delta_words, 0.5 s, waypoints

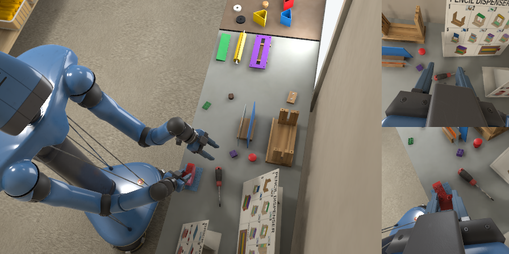R -228 1595 550, 39 73 57, 82 0 -57, 30. L -89 1483 610, 63 73 -25, -37 0 -93, 50. Base. Camera 1779, -11 89 44, 99 13 0

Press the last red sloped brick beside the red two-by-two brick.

R left 4 down 32 away 6 tipaway 1 ccw 17 tipright 1 close 30 L right 0 B500500500
